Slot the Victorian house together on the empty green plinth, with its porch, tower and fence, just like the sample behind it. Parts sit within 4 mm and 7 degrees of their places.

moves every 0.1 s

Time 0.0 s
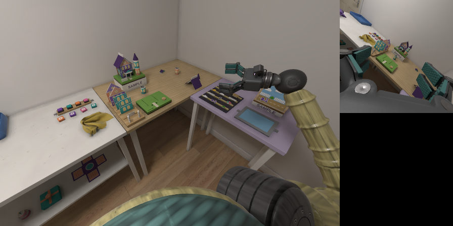C543 R557569383413519546540471587112e658635278 E467543

hold
B500500497
B500500490
B500500481
R500499499 B500500471
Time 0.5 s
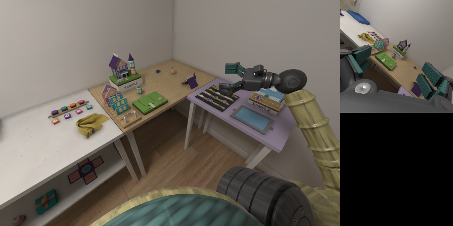C543 R557569383413519546540472587112e658635280 E467543

R501499499 B500500462
B500500454
R500500499 B500500446
R500500499 B500500439
B500500433
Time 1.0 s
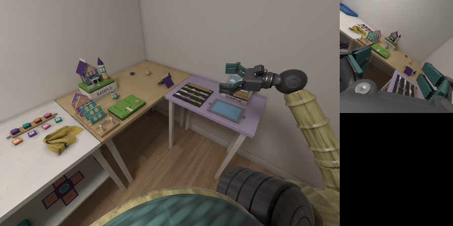C543 R557569383413518546540472587112e656635282 E467543

B500500428
R500499499 B500500425
B500500422
B500500420
B500500420
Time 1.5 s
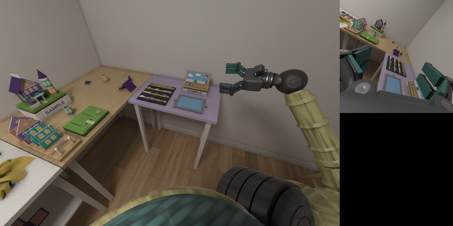C543 R558569383413518546540472587112e656635283 E467543

B500500422
B500500424
B500500427
B500500432
B500500438
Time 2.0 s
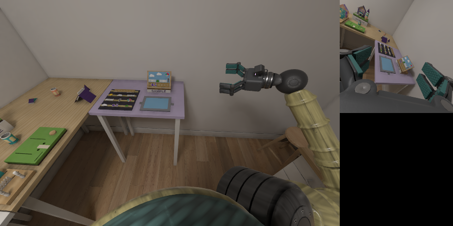C543 R557569383413518546540472587112e656635282 E467543

B500500444
B500500451
R498500500 B500500459
B500500468
B500500478
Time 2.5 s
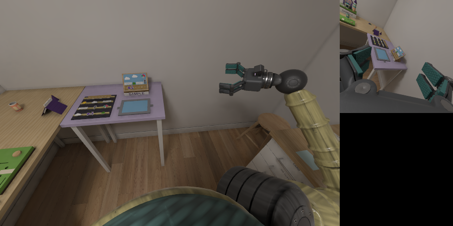C543 R557569383413518546540472587112e657635280 E467543

B500500488
R498500500 B501500497
B507500506
R498500501 B516500515
B526501523
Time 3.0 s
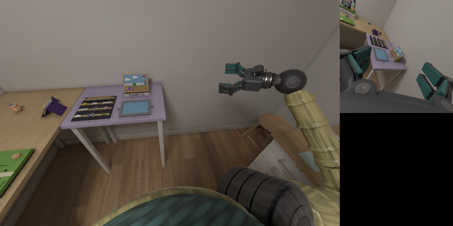C543 R557569383413518546540472587112e659635276 E467543

R496500502 B535501531
B544501536
B551502543
B556503550
R497500501 B561503552
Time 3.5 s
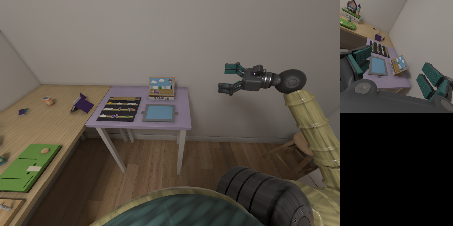C543 R556569383413518546540472587112e658635279 E467543

B566503554
R497499499 B568504557
B567504558
B566503555
B564503552
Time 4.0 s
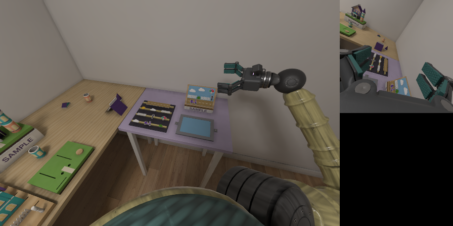C544 R554570382413518546540472587112e659634271 E467543

B561503552
B555503547
B549502541
B541502534
R500499496 B533501528
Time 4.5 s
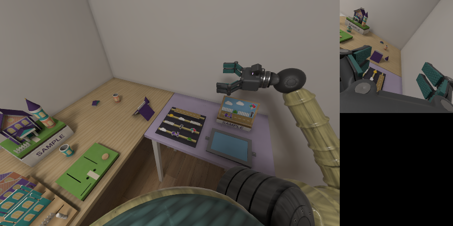C544 R553569381413519546540471587112e658634274 E467543

B524501519
B514501511
R506501500
hold
hold
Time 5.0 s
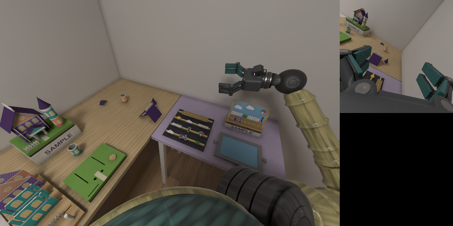C543 R557569383413518546540471587112e658635279 E467543

hold
hold
hold
hold
hold
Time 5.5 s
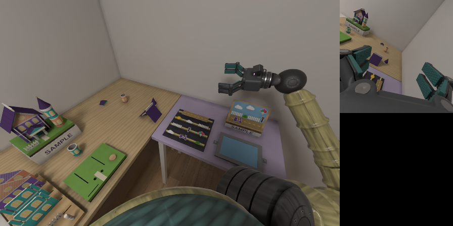C543 R556569383413519546540471587112e658635279 E467543

hold
hold
B500500500 E504500
E524501
E555502
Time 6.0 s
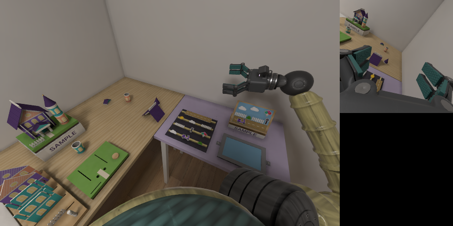C544 R565569380416518551545472585112e660635270 E470543

E587503
E608504
R500500500 E612505
E596504
E564503
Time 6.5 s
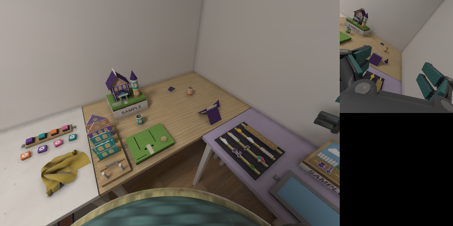C545 R628569331450518585580472553112e659635189 E498544

hold
hold
hold
hold
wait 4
R497499501
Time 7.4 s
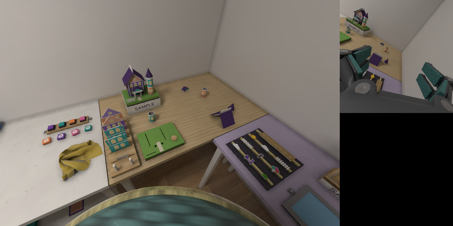C545 R638569316460518590585472544112e654635171 E505545

R495498503499499499500
R493496505
R491495507498498499500
R489495508498498499500
R487494509498497498500
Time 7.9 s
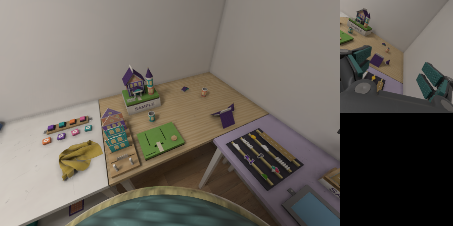C545 R634567319458521588584471547112e658630174 E505545

R485494510497497498500
R482493512497497498500
R480493513497497497500
R478493513496496497500
R476493514495496497500
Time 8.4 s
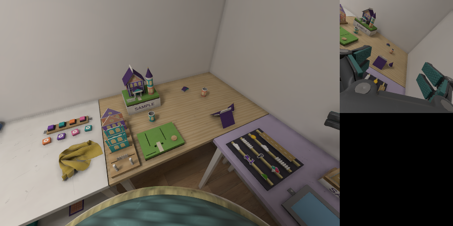C545 R624563325454529584579471554112e667620182 E505545

R473493514496496497500
R471494514496495497500
R470495514495495496500
R469496514495495496500
R468497513495495496500
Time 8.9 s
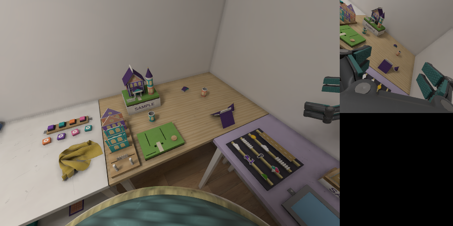C545 R610561332449539577573471562112e677604196 E505545

R467498512495496496500e514467527
R467498512495496497500e512466528
R466500511495495497500
R466501509495495496500
R467502508495496496500
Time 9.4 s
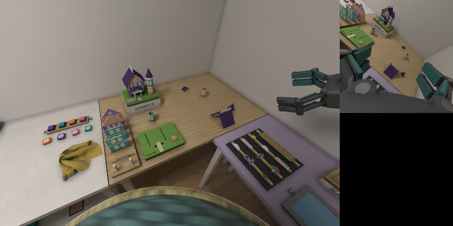C545 R592561339446549568565473571112e683586212 E505545

R468502507496496496500
R469503506496496496500
R470504505496496497500
R472504504496496497500
R474504502497497497500
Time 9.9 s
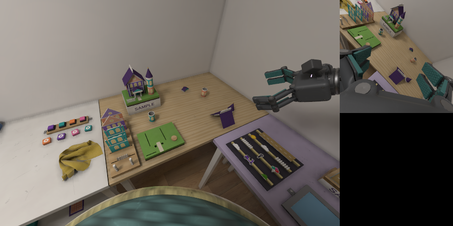C545 R576563342445559559557475578112e685572228 E505545

R475504502497497497500
R478505501497497497500
R481505501497498498500
R483504500498498498500
R486503500499498498500e498493516
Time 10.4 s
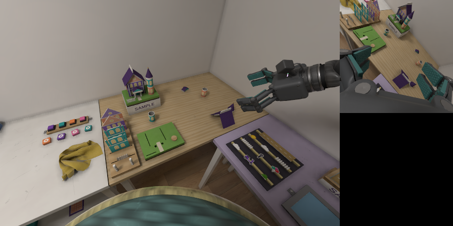C545 R563566343446565553552477582112e684562240 E505545

R489502500499499499500e497494513
R492502500499499499500e499495508
R494500500
hold
R499500500
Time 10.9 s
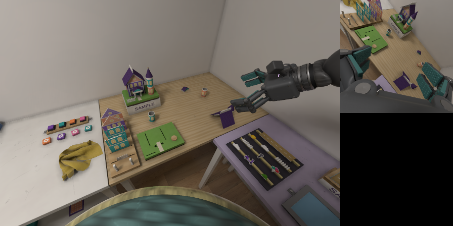C545 R559566343446567551550477583112e684560244 E505545

hold
hold
R499500500499500500500
hold
hold
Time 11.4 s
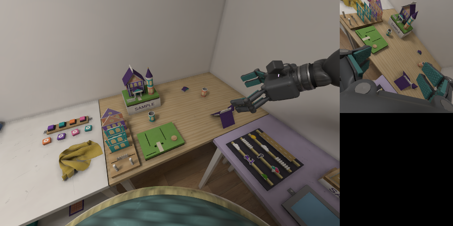C545 R559566343446567551550477584112e684560244 E505545

R497500501
R494501502500499499500
R491501503499499499500
R490502504498499499500
R488503504498498498500
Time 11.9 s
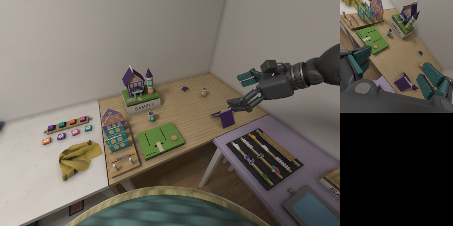C545 R556567344446568549549478584112e683557249 E505545

R486503505498498498500
R484504505498498498500
R482505506498498498500
R480505506498498498500e492488526
R478505506497497497500e491488530
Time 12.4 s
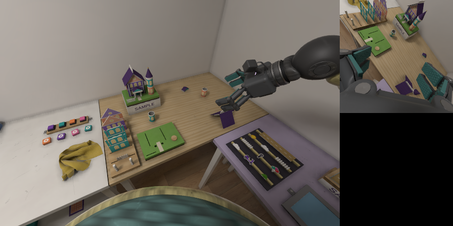C545 R548569347447572544545479587112e679549261 E505545

R477507506497497497500
R475508506497497497500
R473509504497496497500
R471509504497496497500
R470510504497496497500e482487536
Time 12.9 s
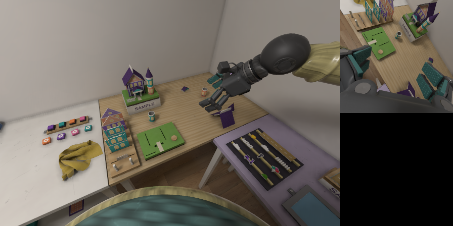C545 R533574350449578536537483591112e671540278 E505545

R469511503497496497500e480489537
R468512502496496497500e478489537
R467513500496496497500e476489537
R466513499497496497500e475490536
R466514498497496498500e474492535
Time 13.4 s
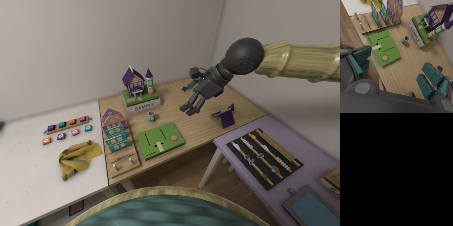C545 R515581350452583526529487595112e658534299 E505545

R466514497497496498500e473493534
R467514496497496497500e471492533
R467515495497496497500e470496533
R468514493497496498500
R469514492497496498500
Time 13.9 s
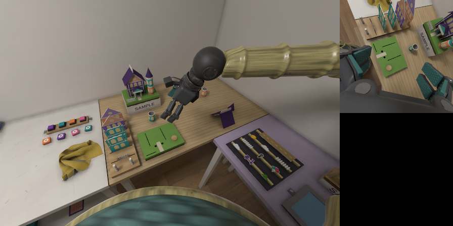C545 R497589348454587517521492597112e642530317 E505545

R470514491497496498500e470498527
R471514491497496498500e471501526
R473513491497497498500e472501523
R475512490498497498500e474502521
R477511490498497499500
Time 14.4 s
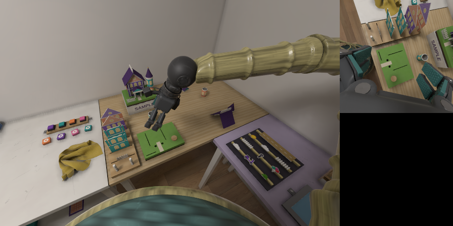C545 R483596343457590510515496599112e626530331 E505545

R479510491498497499500
R481510491498497499500
R483508492499498499500
R486507493499498499500e485504511
R489505493
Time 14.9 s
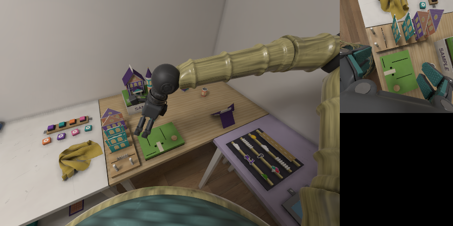C545 R472601339459591505510499600112e615530339 E505545

R492504495499499500500
R494503496
R496502498
R498501499
hold
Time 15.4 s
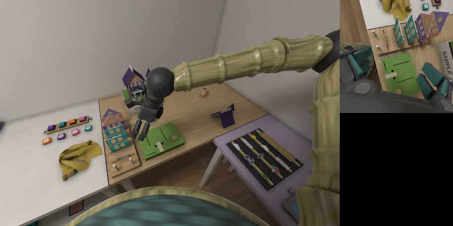C545 R469603336459591504509500600112e611531340 E505545

hold
R492505496500496499500
R484511492500491498460
R479514490500487498460
R477514489500484498460
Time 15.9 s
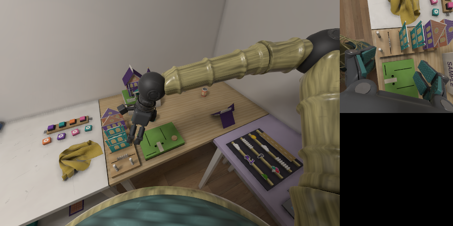C545 R462608333461592498493500600086e604533345 E505545

R480515489500482497460
R482519490500481497460
R484523493500482497463
R486527493500483498500
R487530494500488499500e479524512
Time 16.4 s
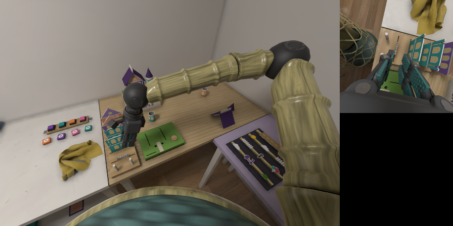C545 R453621328469594485460501592022e589542353 E505545

R489532494500493499500e480521510
R492526496e486515507
R494516498
R497508498
hold
